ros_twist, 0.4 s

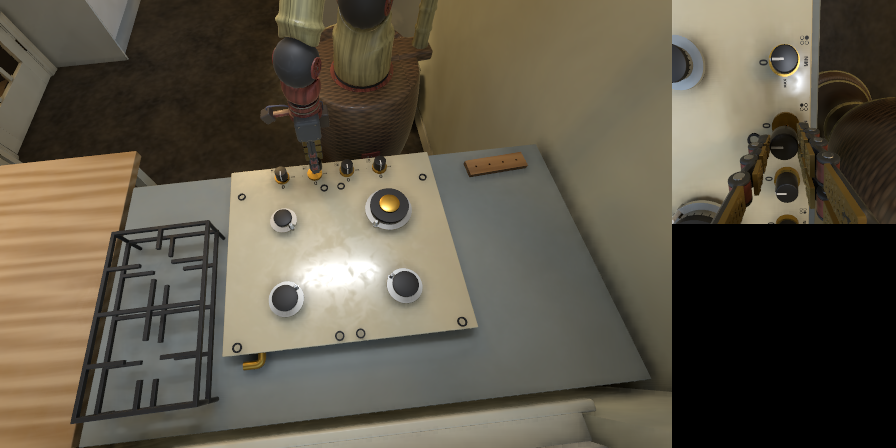R 295 -183 113, 1 1 -100, -100 6 -1, 31. Base. Camera 781 -193 747, -42 5 -91, 18 98 -4

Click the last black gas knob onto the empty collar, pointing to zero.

twist: {linear: {x: -0.007, y: -0.005, z: -0.009}, angular: {x: 0.00, y: -0.01, z: 0.01}}
gripper: {position: 0.021}
cmd_vel: {linear: {x: 0.000, y: 0.000}, angular: {z: 0.000}}
